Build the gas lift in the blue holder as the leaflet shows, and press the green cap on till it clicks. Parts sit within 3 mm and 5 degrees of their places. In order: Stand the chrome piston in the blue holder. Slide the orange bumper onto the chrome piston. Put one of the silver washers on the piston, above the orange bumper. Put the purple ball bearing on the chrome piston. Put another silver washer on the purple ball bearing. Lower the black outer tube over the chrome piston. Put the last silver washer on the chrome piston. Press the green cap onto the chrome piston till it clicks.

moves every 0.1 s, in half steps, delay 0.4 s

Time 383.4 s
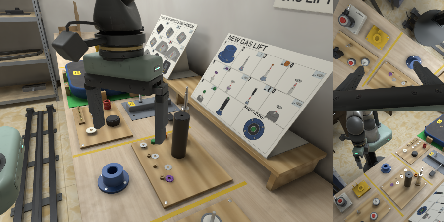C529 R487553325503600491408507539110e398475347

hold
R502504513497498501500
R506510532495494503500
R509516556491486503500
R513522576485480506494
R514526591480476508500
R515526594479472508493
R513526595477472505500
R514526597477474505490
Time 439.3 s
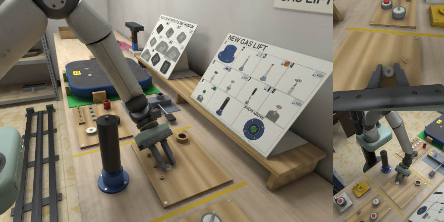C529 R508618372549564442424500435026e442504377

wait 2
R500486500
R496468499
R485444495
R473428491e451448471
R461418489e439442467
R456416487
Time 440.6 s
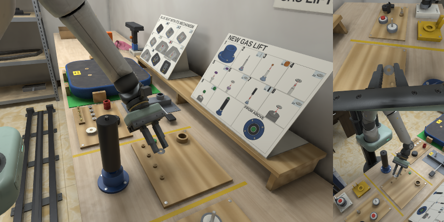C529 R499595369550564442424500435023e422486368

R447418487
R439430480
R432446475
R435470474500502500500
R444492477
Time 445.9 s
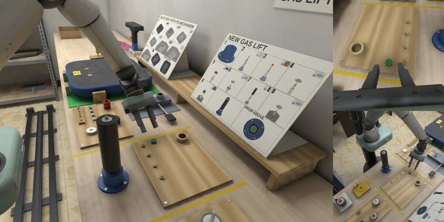C529 R491609407542575449423500436040e434499384

R518532477
R518530478
R514524484
R508514490
R503506497
hold
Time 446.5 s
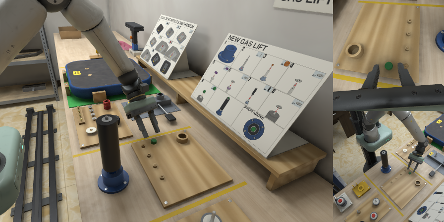C529 R494615403542575449423500436040e437503384

hold
R498500499500500500460
hold
R500500500
hold
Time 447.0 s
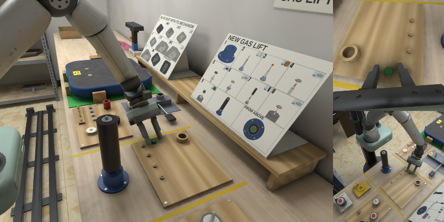C529 R496618402542575449423500436040e438504384

hold
hold
R498482499
R497462497
R487442483
R478428470500498500500
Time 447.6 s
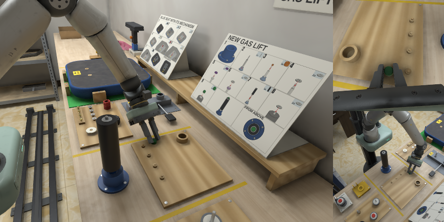C529 R496618401542575449423500436020e438503384

R470418458
R463418452500498500500
R459418451
R459418451
R461418451499498502500
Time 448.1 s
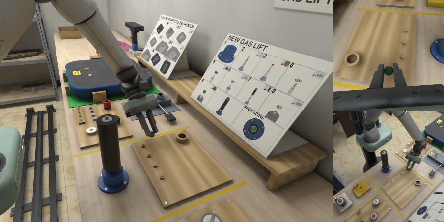C529 R492603397543576450424500435020e427491376

R462418449
R463422448498498499500
R464426444
R465432436500498500500
R466442430500498500500
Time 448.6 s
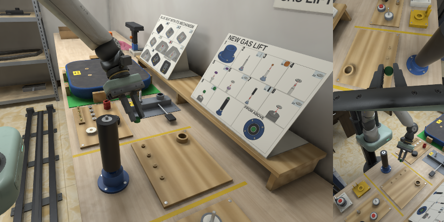C529 R481580383543576451425500434020e403477363

R471462434500498500500
R480482445499498502500
R489502463497498501500
R494514481
R497512495
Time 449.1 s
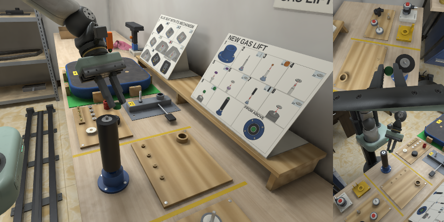C529 R471562366545575452427501432020e376472354

hold
hold
hold
R500504500
R501508498
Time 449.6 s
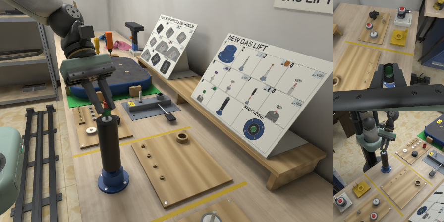C529 R469563359545575452428499431020e373472353

R501512498
R500512500
R500514500502500501500
R501516498
R503514499502500501500
R503520499
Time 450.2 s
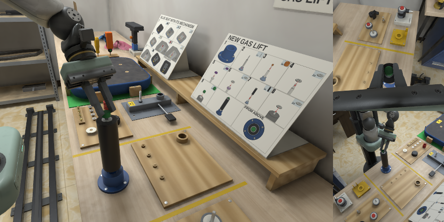C529 R469565358545575452428499431020e374472353

hold
hold
hold
R501510498
R500502500500500500500
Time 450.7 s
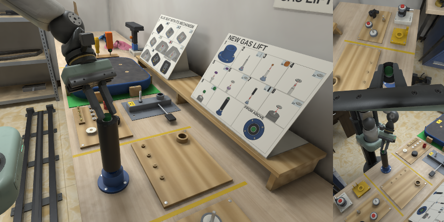C529 R469566359546575452427500431020e375472353

R500500500
R500500500500500500520
hold
hold
hold
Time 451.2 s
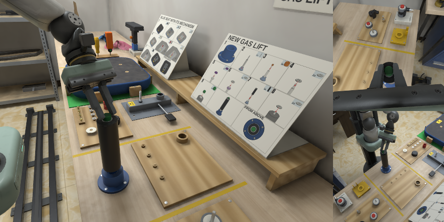C529 R469566359546575452427500431020e375472353

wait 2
R493488508
R484474516
R474458527499500497500
R467446535497500497500
R463438541497500497500
R463438541497500497500
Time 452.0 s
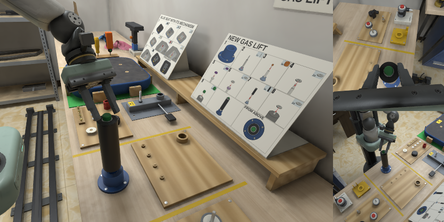C529 R468565360546575452427500431040e372472353

R468446534497500497500
R474458527496500499500e477504501
R481470519496502499500
R487480513
R494492506
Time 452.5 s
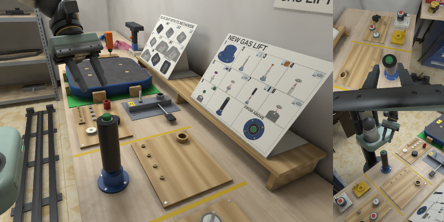C529 R459549370548572451428501431040e361473350

R499498502
hold
hold
hold
hold
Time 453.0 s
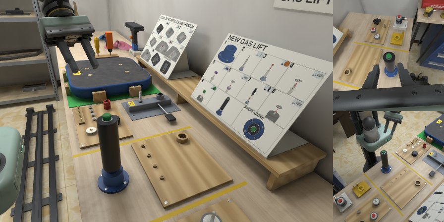C529 R455543374548571449427500432040e359474350

hold
hold
hold
hold
hold
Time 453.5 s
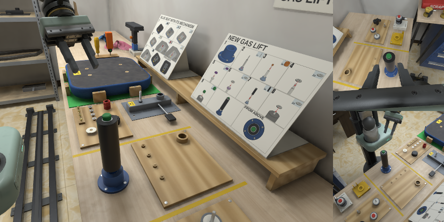C529 R455543374548571449427500432040e359474350

hold
hold
hold
hold
hold
